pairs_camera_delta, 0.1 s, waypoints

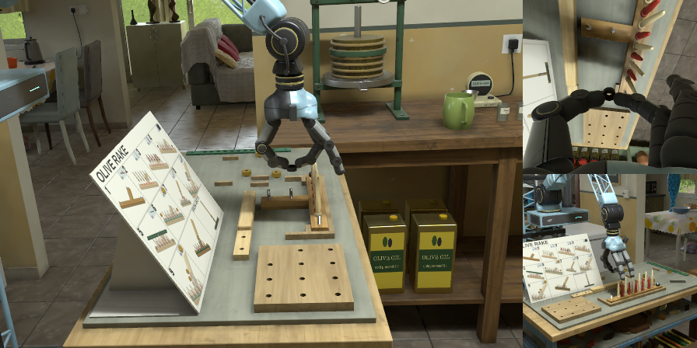R 69 -18 1240, 5 93 35, 100 -6 3, 13, tips 0 -20 158, 30 100 173, 0 16 160, -30 100 173. Base. Camera 565, -5 -94 -34

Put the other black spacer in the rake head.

position x=+41 y=+31 z=-31 rotation rx=-0.2 ry=+2.5 rz=+0.5 grip=-13 thumb thumb_x=+0 thumb_y=+3 thumb_z=-2 index index_x=+0 index_y=+0 index_z=+0 middle middle_x=+0 middle_y=-5 middle_z=-2 ring ring_x=+0 ring_y=+0 ring_z=+0 | base forward=+0 left=+0 turn_left=+0.0
